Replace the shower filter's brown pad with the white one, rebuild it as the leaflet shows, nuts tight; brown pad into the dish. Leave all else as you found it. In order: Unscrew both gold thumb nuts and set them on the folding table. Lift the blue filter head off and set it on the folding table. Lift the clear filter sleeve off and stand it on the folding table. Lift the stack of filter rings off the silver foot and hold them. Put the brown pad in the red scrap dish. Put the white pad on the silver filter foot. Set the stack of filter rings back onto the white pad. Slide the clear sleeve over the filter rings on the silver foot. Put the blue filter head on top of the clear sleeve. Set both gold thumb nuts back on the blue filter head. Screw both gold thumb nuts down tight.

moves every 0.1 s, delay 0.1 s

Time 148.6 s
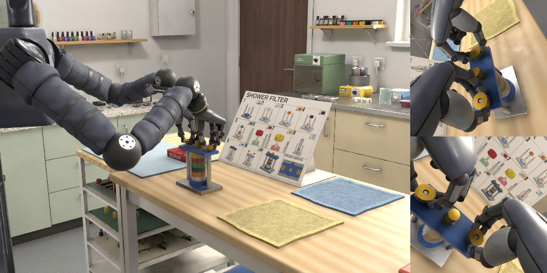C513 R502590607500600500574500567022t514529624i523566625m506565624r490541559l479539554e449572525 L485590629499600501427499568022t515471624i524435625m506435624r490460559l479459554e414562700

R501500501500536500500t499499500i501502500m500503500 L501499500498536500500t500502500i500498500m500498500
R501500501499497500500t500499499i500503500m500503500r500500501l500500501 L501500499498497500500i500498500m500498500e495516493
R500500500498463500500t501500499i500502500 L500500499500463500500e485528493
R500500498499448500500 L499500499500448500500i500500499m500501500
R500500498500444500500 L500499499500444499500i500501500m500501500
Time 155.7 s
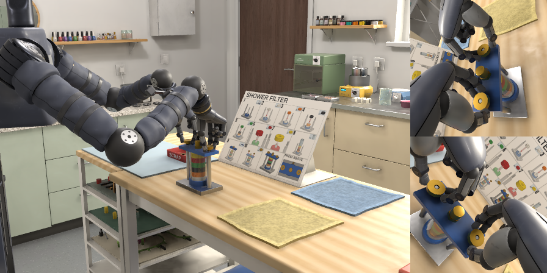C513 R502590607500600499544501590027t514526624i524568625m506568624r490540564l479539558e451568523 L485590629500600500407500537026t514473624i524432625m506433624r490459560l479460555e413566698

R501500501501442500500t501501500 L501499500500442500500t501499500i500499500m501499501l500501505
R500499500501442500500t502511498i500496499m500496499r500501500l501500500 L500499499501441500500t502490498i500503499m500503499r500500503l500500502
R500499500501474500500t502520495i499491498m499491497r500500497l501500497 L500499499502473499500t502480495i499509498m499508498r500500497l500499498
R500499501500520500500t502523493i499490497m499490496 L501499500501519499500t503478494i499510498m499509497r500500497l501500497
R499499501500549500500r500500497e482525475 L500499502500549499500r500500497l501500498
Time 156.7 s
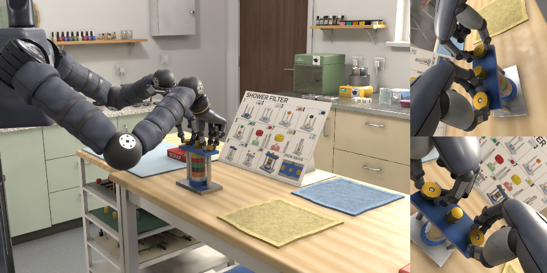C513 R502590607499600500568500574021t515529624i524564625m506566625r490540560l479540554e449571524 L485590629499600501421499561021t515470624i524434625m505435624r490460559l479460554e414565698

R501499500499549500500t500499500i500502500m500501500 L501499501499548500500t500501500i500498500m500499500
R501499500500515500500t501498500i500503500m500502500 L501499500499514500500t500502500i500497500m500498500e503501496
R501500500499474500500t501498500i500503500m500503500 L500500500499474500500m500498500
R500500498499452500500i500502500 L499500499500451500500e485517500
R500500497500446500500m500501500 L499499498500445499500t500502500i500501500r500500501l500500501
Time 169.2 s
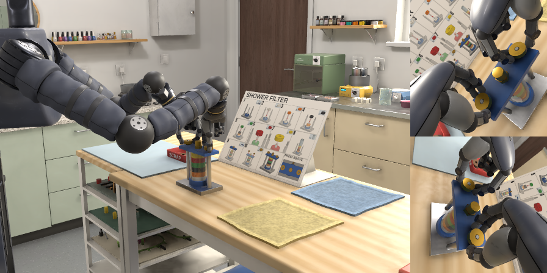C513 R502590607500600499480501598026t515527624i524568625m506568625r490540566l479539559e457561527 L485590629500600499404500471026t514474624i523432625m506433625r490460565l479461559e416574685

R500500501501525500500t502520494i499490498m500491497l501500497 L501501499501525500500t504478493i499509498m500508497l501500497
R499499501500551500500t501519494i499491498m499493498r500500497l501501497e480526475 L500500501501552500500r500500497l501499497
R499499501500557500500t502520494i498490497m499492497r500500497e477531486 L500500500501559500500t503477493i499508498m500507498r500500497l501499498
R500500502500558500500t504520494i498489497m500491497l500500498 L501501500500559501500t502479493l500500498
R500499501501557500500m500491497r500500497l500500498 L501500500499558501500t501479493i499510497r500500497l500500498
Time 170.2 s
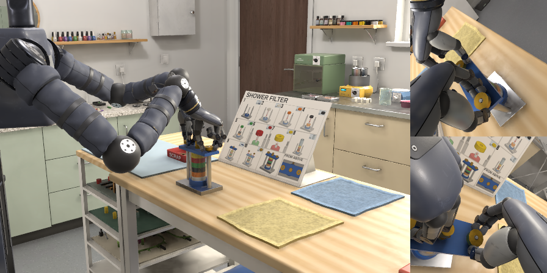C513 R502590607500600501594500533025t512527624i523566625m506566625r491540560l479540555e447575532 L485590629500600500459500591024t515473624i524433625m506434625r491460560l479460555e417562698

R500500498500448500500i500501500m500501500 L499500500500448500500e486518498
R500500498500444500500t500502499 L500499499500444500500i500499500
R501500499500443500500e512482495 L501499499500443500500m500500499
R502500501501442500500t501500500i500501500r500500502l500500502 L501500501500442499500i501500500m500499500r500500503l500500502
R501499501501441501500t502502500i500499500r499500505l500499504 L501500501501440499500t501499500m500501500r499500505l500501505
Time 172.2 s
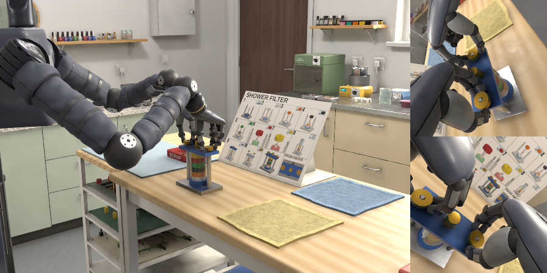C513 R502590607500600499566500575029t516525625i524569625m506569625r490541560l478541554e449571525 L485591629499600500420499560027t515473624i524430625m506432624r490460561l478459555e413567698

R502501500500444500500t500499500r500500502l500500501e514483507 L501500500500444500500
R501500501501442501500t499501500i499500500m500501501r500500506l501498505 L501500500501443500500t500499501i500503501m500503501r500500506l501501505
R500499501501440501500t500507499i499497500m500499500r500500505 L501499500501441500500t501499500i500499500m500499500
R500499500501451501500t501515496i499493498m500495498r500500501l500499501 L500499499501450500500t502491498i500502499m500502499r500500503l500501503
R500499500501474501500t502522493i499490497m499491496r500500497l500500497 L500499498501472499500t503482495i499506498m500505498r500500497l500500498
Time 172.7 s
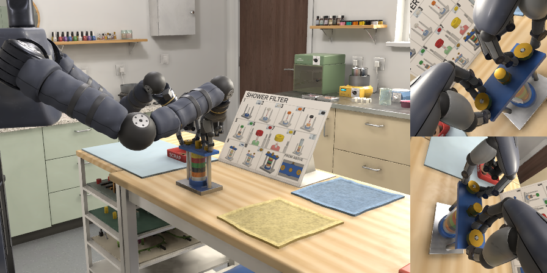C513 R502590607500600500469500595026t516527624i523567625m506568625r490540565l479539559e458560530 L485591629500600499408499462027t514474625i524432625m506433625r490460566l479461559e417575681

R499499500500492500500t501521493i499491497m499492497 Lt503477493i499509498m500509497r500500497
R499499501i499490498m500492498r500500497l501501498 L500499501501499500500t504479493r500500497
Ri499491498r500500497l501501498 Lt504478493i499509498m500508498r500500497l501499498
R500499501500511500500t500520494l501501498 L501499501501511500500l501499498
R500500501500533500500r500500497l500500498 L502499501500533500500r500500497l501499498
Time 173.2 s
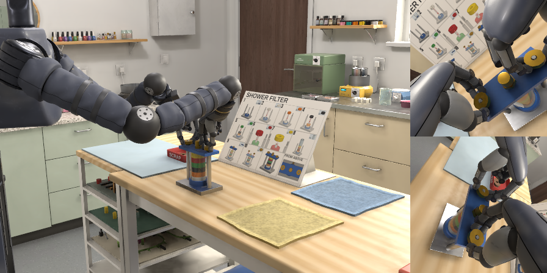C513 R502590607500600500457500590021t517530624i524565625m506566624r490540560l479540554e460557535 L485591629500600500413500450021t513471624i524434625m506435624r490460561l479460556e419577675

R500500501500551500500t500518494i499493498m500494497l500500498 L501500501500551500500t503481494i499508498m500506498r500500497l500500498
R500500501500557500500t500515496i499495499m500495498r499501498e478529479 L501500500500558500500t503484496i499505499m500504499l500500498e485484546
R500500501500558500500t500511497i499497499m500496499r499501498l500501498 L501500500500558500500t502488497i499504499m500502499r499499498l500500498
R501500501500557500500t501510497e482524502 L501500501499557500500t502490498i499503499m500501499l500499498
R501500501500556500500t501508498i499498499m500497499r500501499 L500500500499557500500t501493498i500502499r500499499
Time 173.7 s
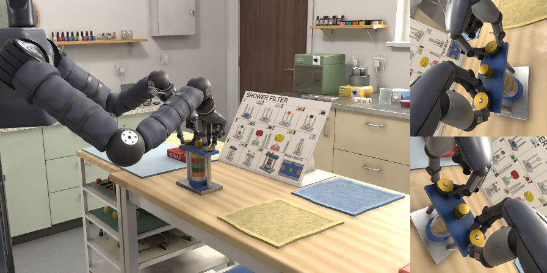C513 R502590607500600500547500588022t515529624i524565625m507567625r490541557l479541552e451569524 L485591629499600501408499539022t514471624i523434625m506435624r490459558l479459553e413571693

R501500501500556500500t500503499i500499500m500499499r500500501l500500501 L500500500499557500500t500498500i500501500m500501500r501500500l500500501
R501500500500553500500t500499500i500501500m500501500l500499501 L501500500498553500500t499501500i500501500m500501500r501501501
R501500500499520499500t500499500i500502500m500502500 L501499499498519500500t500502500i500499500m500499500r500501501e505501495
R500500500499477500500t501498500i500503500m500503500 L500500500500476500500t500503500i500497500m500497500e489519494
R500500498499451500500m500502500 L498500499501451500500
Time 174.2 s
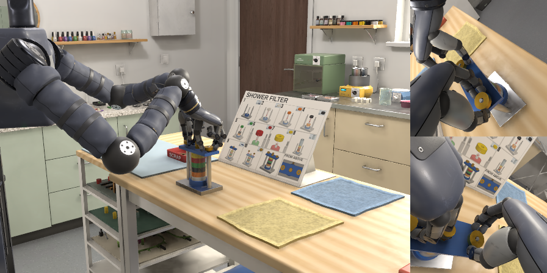C513 R502590608500600501591500541027t515526624i524566625m507568625r490541558l478540552e446576532 L485591629499600500452500587025t514473624i524432625m506434624r491460558l478459553e416563697

R500500497499443500500m500499500 L499499499500443499500
R501501498500442500500m500499500 L501500499500442499500e497520480
R502501500500441501500t500499500r500500502l501500502 L502500501500441500500t500502500i500501500r500500501
R501500500501441501500t500501500i500501500m500501500r500499508l501499507 L501499501501440500500t501497500i500504500m500503501r499500508l501502506e515512464
R500499500501440501500t500506499i499499500m499498500r500499507 L501499500501439499500
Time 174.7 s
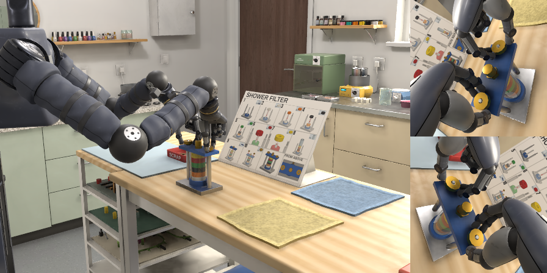C513 R502591607500600499512501599029t515525624i524568625m507569625r490541559l479540553e453567525 L485591629499600499400499504029t514475624i524430625m506431625r491460559l478459553e413574689

R500499500501461500500t500502500i500499500m500499500r500500505 L501499500501461499500i500501500m501500500
R500499501501507500500t500504499i500499500m500499500 L500499499501508499500t501488497i499504499m500503498r500499500l500499500
R499500500500544500500t501511497i500495499m500496499r500501498l500500499e483522476 L500499501501544500500t502480494i499507498m500507497r500500497l500500497e489489537
R498500500500557500500t502520494i499491498m499492497r500500497l500500497 L499499502501556500500t502477493i499509498m499509497
R499500502500557500500t503520494i499490498m499492497r500500497l501500497 L500499502500556499500t500478493i499508498m500509497r500500497l501500497
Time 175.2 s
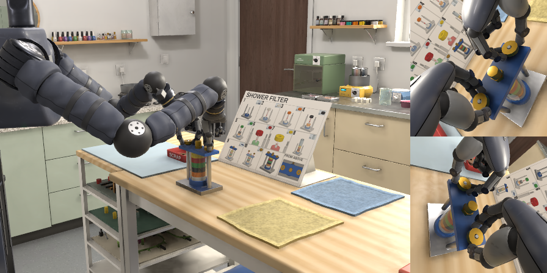C513 R502590607500600499509501600022t514530623i524567625m506567624r490541564l479539558e455564527 L485591629499600500400499501021t517471624i523435625m506434624r490460564l479461557e415575685

R499500502500556500500i498490497m500491497r500500497 L501499502499556499500i499509497m500510496r500500497
R500499502501556500500t503515496i499492498m500494498l501500499 L502499502499556500500t498485495i499506498m500507497r500500498
R500499502500556500500t501505499i500498500m500498500r500500501l499500500 L502499501499556500500t499495499i500502500m500502500r500500501l500500501
R500499502500553500500t500499500i500501500m500502500l499500501 L501499501498553500500t499501500i500499500m500499500e516480502
R501499502500519499500t500499500i500503500m500503500 L501499500498519499500t499502500i500498500m500497500e504499496
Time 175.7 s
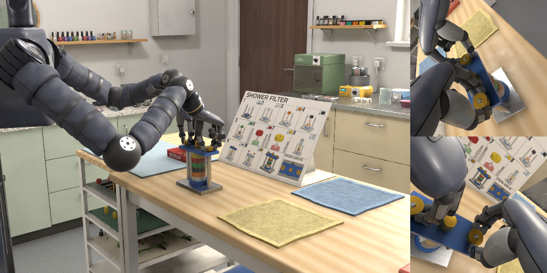C513 R502590607499600500589501545022t513529624i524567625m506566624r490540562l479539556e448573527 L485591629499600501448499585021t520470624i523435625m506434625r490460562l479461555e415565697

R501500501500475499500i500502500 L502499501499474499500t497503500i500497500m500497500e488520494
R500500499499449500500i500501500m500501500e506489476 L500500500500449500500
R500500498500443500500t501502499m500499500 L500499499500443500500m500499500e490521488
R501499500501442500500m500499500 L501499499500442500500m500501500
R502500500501443500500 L501500500500443500500i500501500
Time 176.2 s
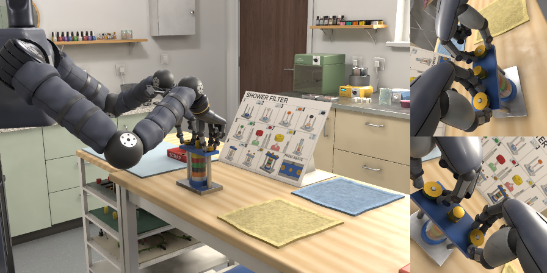C513 R502591607500600499550501586026t514527624i524568625m506568624r490540563l478539557e450570524 L485590629499600500410500543027t518473624i523431625m506431625r490460563l479461556e412571694

R501500500501443500500t501499501i500501501m500502501r500500503l501500503 L501500500501443500500e515510466
R500500501500441501500t502506500i499497500m500498500r500500502l501500502 L501500500501441500500t500499500
R500499501501461501500t502515496i499493498m500494498r500500499l501501499 L500499499502461500500t500501500m500499500r500500501l500500501
R500499501501506500500t502522493i499489497m500490496r500500497l501500497 L499500499501506500500t500501500
R499499501500543500500m500492497r500500497l501500497e484521476 L500500500501542500500e489489536
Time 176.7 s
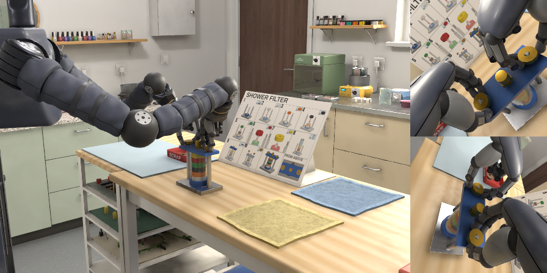C513 R502591607500600500470500595022t517529624i523566625m506566624r490540564l479540558e459559532 L485591629500600499407499462027t517474624i523432625m506432625r490460563l479461557e417577677

R498499501499557500500i499490497m500491497r500500497l500500498e477531481 L498499502501557500500
R499499502500558500500i498491498r500500497l500500498e477530492 L499499501500559500500
R501499501500557500500t503520494m499490497l500500498 L500500501499558500500t498501500i500499500r500500501l500500501
R501499501500557499500t503515496i499494499m499493498 L501499500499557500500
R501499500500556499500t501506498i500498499m500498499r500500501l500500501 L500499500499556500500i500499500r500500501
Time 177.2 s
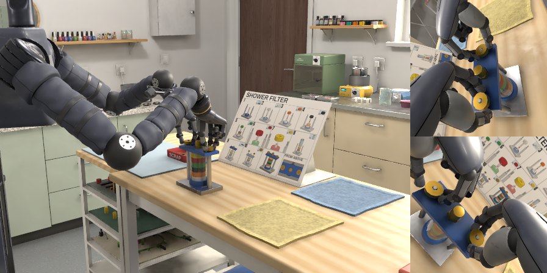C513 R502591607499600500564501577021t515529624i524565625m506566624r490540560l479539554e449571525 L485591629499600501418499558029t517475624i523432625m506431625r490460564l478461558e413569695

R501499500500553499500t499500500i501501500m501501500 L501499500498553500500r500500501l500500501
R501499500499519499500t499498500i500502500m501503500 L501500500498519500500r500500501e504502495
R500500500499475500500i500502500 L500500499499475500500m501498501e488520493
R500500498499449500500i500501500m500501500 L499500498500449500500l501500501
R500499497500442500500m500499500 L500499498500442500500
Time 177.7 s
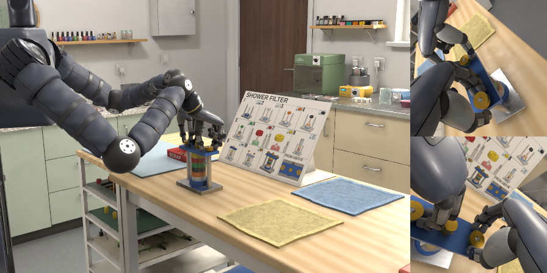C513 R502591608499600500581501558027t515526624i524567625m507569624r490540561l479539555e447575530 L485591629499600500436499576030t516476624i523431625m506431625r490460565l478461559e414567696

R501500499500441500500t499501499e513482492 L501500499500441499500e498520478
R501500500501441500500 L501500501501441499500
R501500501501440501500t501502500i499500500m499500500r500500505l500500504 L501500501501440500500t499499500i500499500m500501500r500500501e515512463
R501499500501439500500t502511498i499496499m499497499r500500503l500500503 L500499499501439500500t500493499i500502500m499503499r500500499l500500499
R500499500501452500500t502519495i498492498m499493498r500501500l500501500 L500499499501452500500t501485497i500506499m499507498r500500497l500500497e520500466
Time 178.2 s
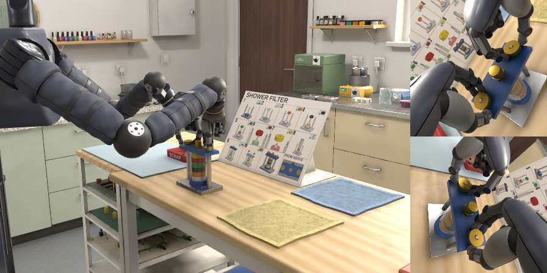C513 R502591607500600499488501599026t515527624i524567625m506568625r490540563l479539557e455564528 L485591629499600499402499479029t515475624i523431625m507431625r490460566l479461559e414577684

R500499500501476500500t502521493i499490497m500491497r500500497l501501497 L500499499501476500500t502478493i499510497m499510496
R499499501t500519494r500500497 Li499509498m500509497r500500497l501500497
Ri499490498m500491497r500500497l501501498 L500499501t504479493i499509498m500509497r500500497l501499498
Rt499517495i499492498m500492497r500500497l500500498 Ll501499498
Rt499520494i498491498l500500498 Lr500500497l500500498
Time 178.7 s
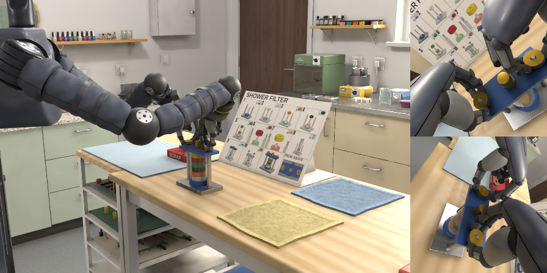C513 R502590607500600500457500590021t516530624i524565625m506566624r491541560l479541554e459558535 L485591629500600500414500450021t514470624i524434625m506434624r490460561l479460555e419577674

Rt498513496i499495498m500495498r499501497l500500498 Ll500500498
R500499501500508500500t499514496m500494498l500501498 L501499501500507500500r500499497l500500498
R500499501500521500500t499517495i499493498m500493498 L501499501500521500500
R500499501500531500500t500519494i499492498m500492497r500501499l500501499 L501499501500532499500l500499498
R500500501500535500500 L500500500500536499500e489492532
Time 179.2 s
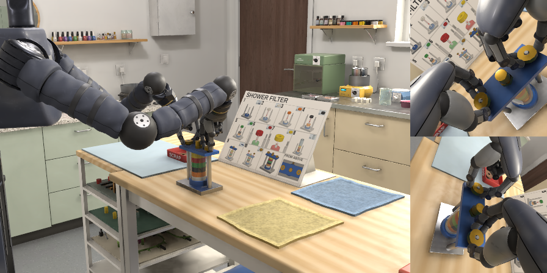C513 R502590607500600500475500597021t514530624i524565624m506567625r490541557l478541552e458560532 L485591629499600500405500467021t516471624i524434625m506436624r490459558l479460552e418576678

R500499501501528500500t502520493m500491497r500502499 L500499500499528500500m500506498r500499499
R501499501501514500500 L501499500499514500500
L501499499t498480494i498511497r499499499l500499500
R501499501500501500500
hold
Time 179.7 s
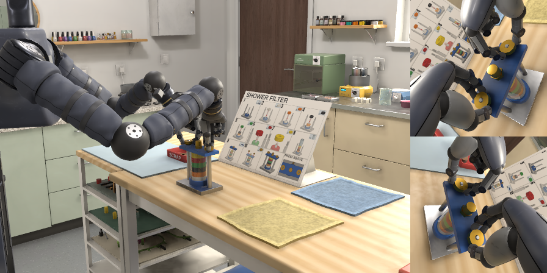C513 R502590607500600500507500600021t513530624i524564624m506567625r490543556l478542551e454565526 L485591629500600500400500499021t519470624i523433625m506436624r490458556l478458551e414574688

Lt496482494i499510497r500498499
R500499501500503500500 L500500499500504500500t496484494i500509497m501504498
R500499501500513500500 L500500499500514500500t495485495i500509498
R500499501500523500500 L500499499500524500500
R500499501500528500500t505520493 L500499499500529500500t497481494i499510498m500506498
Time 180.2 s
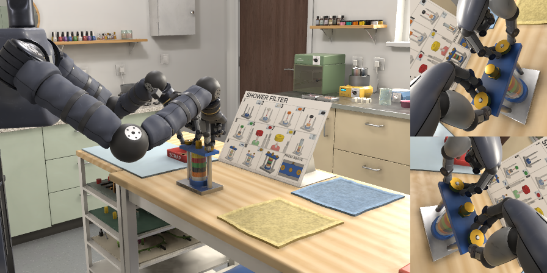C513 R502590607500600500520500598021t513530624i524564624m506567625r490543556l478542551e453566525 L485591629500600500401500512021t517470624i524433625m506435624r490457556l478458551e414573689

R501499501500525499500 L500499499499526500500t497481493i498511497m500507498
R501499500500515499500 L500499499499515500500i498510497
R501499500 Lt495483494m501506498
Rt507519494
Lt493484495i499509497m501505498
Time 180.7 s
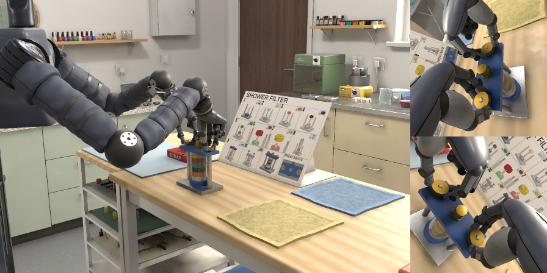C513 R502590607500600500547500588021t512530623i525564624m506567625r490543556l478542551e450569523 L485591630500600500408500539020t519470624i524433625m505436624r490457556l478458551e412570695

Rt505513497i498496499m500494498 Lt495490497i499506499m501503499
Rt501503500i500499500m500499500 Lt499497500i500501500m500501500
R501499500500496500500t500499500i500501500m500501500 L500500498500496500500t500501500i500499500m500499500
R501500500500480500500t500498500i500502500m500503500 L500500498500480500500t500502500i500498500m500497500
R501500499499465500500i500503500 L500500499500465500500t500502500i500497500m500497500
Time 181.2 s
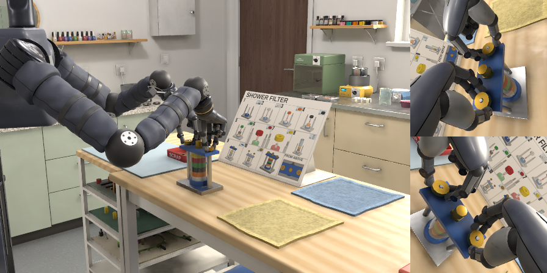C513 R502590607500600500542500591024t512527624i525565625m506568625r490543556l478542551e451569523 L485590629500600500406500534024t518472624i524432625m505435625r490457556l478458551e412570694

R501500499500458500500 L501500500500458500500
R501500500500457500500t503501500i499498500m500496500r500497510l501497508 L501501500500456500500t497499500i500502500m501499500r500503510l501503509
R501500501500457500500t503506499i499499500m500498500 L501501501501455500500t498490498i499506499m501504499r500503509l501503507
R501500501500462500500t503513497i499496499m500495498r500499505l500499504 L500500501501461500500t499481495i499510498m501508498r500501504l501501503e515503468
R500500500500478500500t502520494i499492498m500493497r500501498l500501498 L500499501501477500500t501476492i499510497m500510496r500500497l500500498
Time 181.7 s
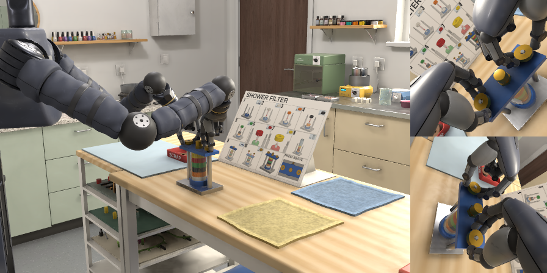C513 R502590607500600500468500595025t515527624i524567625m506567625r490540565l479539558e458560531 L486591629500600499408500462024t515473624i523434625m506434625r490460564l479461558e417576680

R500499501500497500500t501522493i499490497m500492497r500500497 L501500502501495500500t503478493r500500497l501500497
R500500501500517500500t500521493i498489497r500500497l501501498 L501499502500514500500t505477493i499508498m500511496r500500497l501499498
R500500501500530500500r500500497l501501498 L500499502500528500500r500499497l501499498
R500499501500535500500l500501498 L500500502500534499500l500500498
R500499501500531500500r500501497l500500498 L501500501500531499500t500480493i499507498m500509497r500499497l500500498
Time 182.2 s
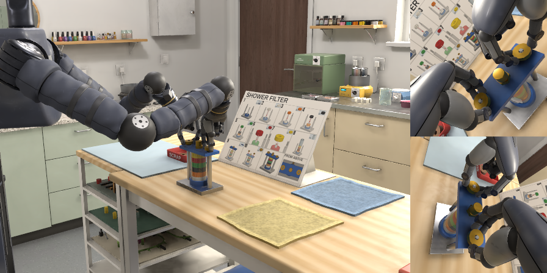C513 R502590607500600500485500599021t512530624i524565625m506565624r490541560l479541554e457561530 L485591629499600500403500477020t518471624i524435625m506435624r490459559l479460554e417575681

R500499501501519500500 L501499501500518500500t497484495i499506498m500506498l500500498
Rt508521494r500501498l500501498 Lt494487496i499505499m500504499
L501500500499501500500t492490497i499505499m500503499r499499499l500499499
Rt510519494i499493498r500501498 L500500500i499504499
Rt510518495m499494498l500500499 Lt492491497m500503499
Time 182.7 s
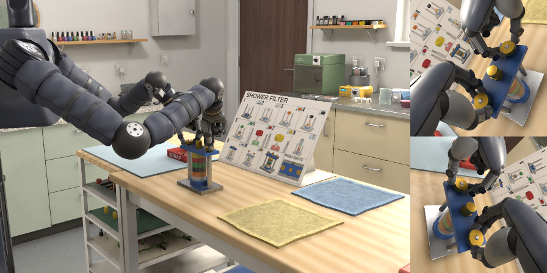C513 R502590607500600501508499600020t509530623i524564624m506566624r490542557l478542552e454564525 L486590629500600500400500499021t520471624i523434625m506435625r490458556l478459551e414574687

Rt508514496i499495498m500495498 Lt494493498i500503499m500503499
Rt502506499i499498500m500498500r500500501 Lt498498500i500501500m500501500
Rt499500500i499500500m500501500l500500501 L500499501500501500500t501501500i500499500m501500500
R500491501499501500500t499498500i500501500m500502500 L500492500t501502500i500498500m500499500
R500482500t499497500i500503500m500504500 L499483500t500503500i500497500m500497500
